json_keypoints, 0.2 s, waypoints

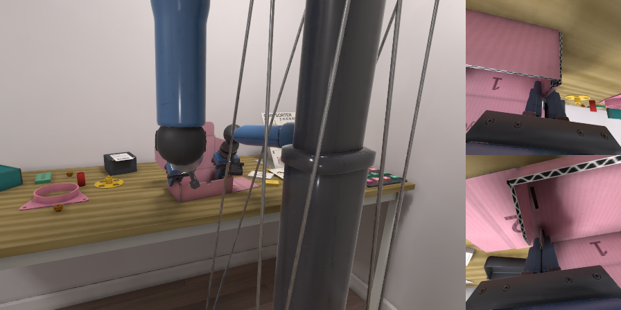R 497 -104 814, 44 0 -90, 0 100 1, 6. L 470 107 836, 68 4 -73, -2 100 3, 12. Base. Camera -452 419 1194, 82 -51 -25, -52 -86 3
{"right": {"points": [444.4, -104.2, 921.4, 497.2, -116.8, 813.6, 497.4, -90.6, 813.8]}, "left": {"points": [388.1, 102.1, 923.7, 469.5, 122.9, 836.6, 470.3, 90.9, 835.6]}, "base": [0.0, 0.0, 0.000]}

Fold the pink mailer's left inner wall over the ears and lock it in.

{"right": {"points": [444.1, -102.6, 918.7, 496.0, -111.4, 810.4, 495.8, -91.4, 810.5]}, "left": {"points": [389.0, 106.5, 920.0, 470.7, 121.9, 832.5, 471.7, 95.0, 832.8]}, "base": [0.1, 0.0, 0.000]}
